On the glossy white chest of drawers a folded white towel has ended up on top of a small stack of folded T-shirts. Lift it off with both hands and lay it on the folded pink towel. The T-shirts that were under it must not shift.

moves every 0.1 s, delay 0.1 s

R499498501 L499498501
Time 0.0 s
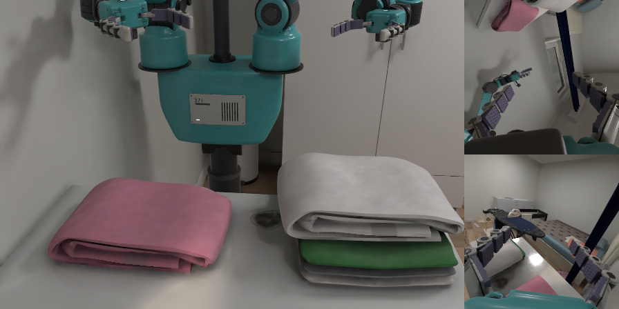C527 R469540452565507424424503435116e440472577 L572557515430507429570494429116e568475581

R503501503500500504500 L502500498499500497500
R509505506499500510500 L506502494497500492500
R516510509498500516500 L511504489495499487500
R520513511498500520500 L514505485494499483500
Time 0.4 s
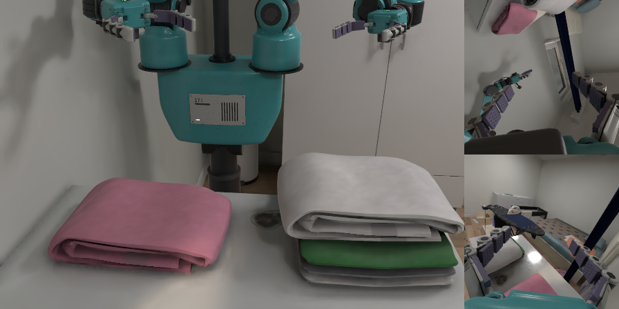C527 R471541453564511424424497435116e441472578 L573558513430509429570489429116e568475581

R523514513498500523500 L516506482493498481500
R523515513497500524500 L517507481493498480500
R524516514497500524500 L517507480493498479500
R524516513496499524497 L518508480493498478497
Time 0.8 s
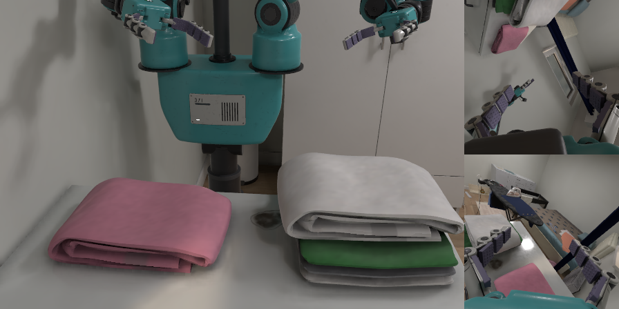C527 R479547456560525424427476436116e444470585 L579560507434518427566469432116e566475580

R525516514496499524500 L518508480492498478500
R526516514496499524496 L518507480492498478496
R526517514496499524500 L519507480492498478500
R526517514495499524500 L519507479492498478500
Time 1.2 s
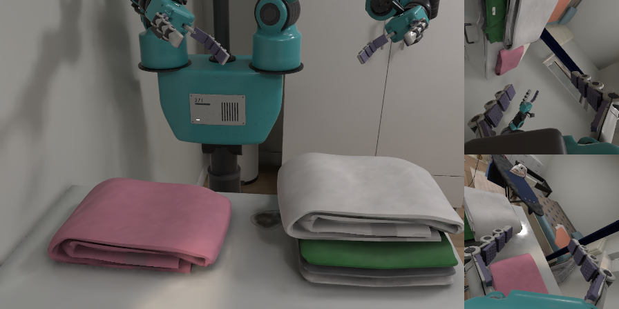C527 R488553460552537423438454437112e446469590 L586564500441527424557447437112e565475579

R526517514494498524500 L519508479492498477500
R527516514494498524500 L519508478492498477500
R527516514493498524500 L520508478492498477500
R527516514493498523497 L520507478492498477497
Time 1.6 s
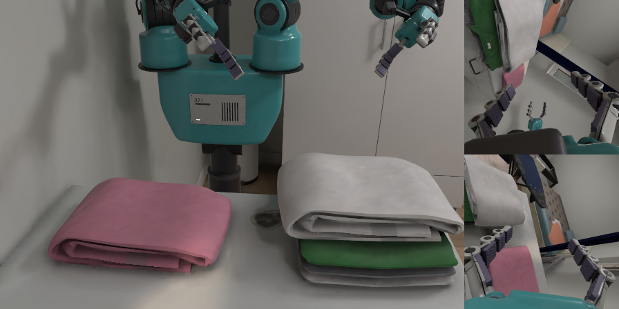C527 R497559465541545421455435440112e449469591 L592567492451534420542429444112e564475578

R527517514492498523497 L520507478492498477500
R527517514491499523500 L520507479492498477500
R527516514491499523500 L520507479492498477500
R526515514490499523500 L520507479492498477500
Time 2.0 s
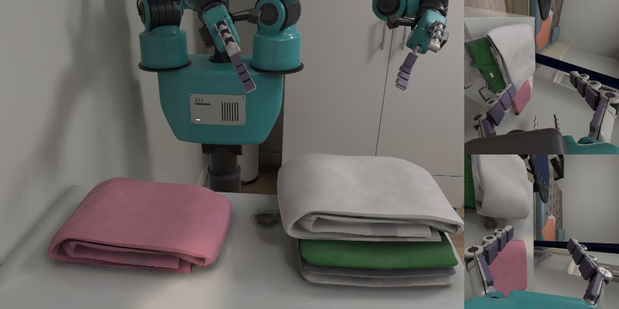C527 R507566469531546417475420446109e453469589 L599570484462539416521415451109e565476576

R526515513490499522500 L520507479492498478500
R525515513489500522500 L519507479492498478500
R524514512489500521500 L517506480492498479500
R522512511490500519500 L516505482493498481500
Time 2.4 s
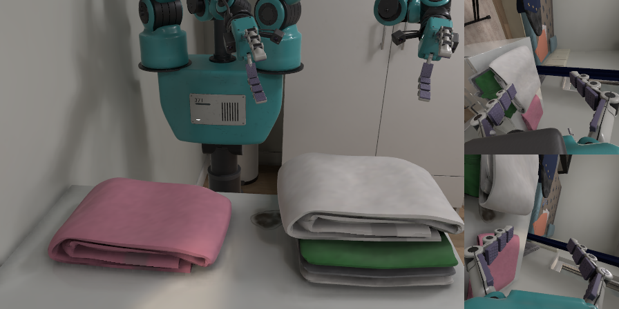C527 R516571473520543412498410456109e462472583 L606573477473539412499408460109e567477573

R516508509492500514500 L512503488495498486500
L506501494497499492500
hold
R499498502500500501500
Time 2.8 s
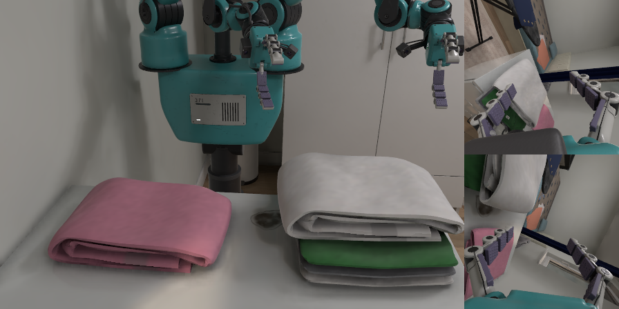C527 R521574475514537408511407464109e471476578 L611575473480538410486408464109e569479570

hold
hold
hold
hold
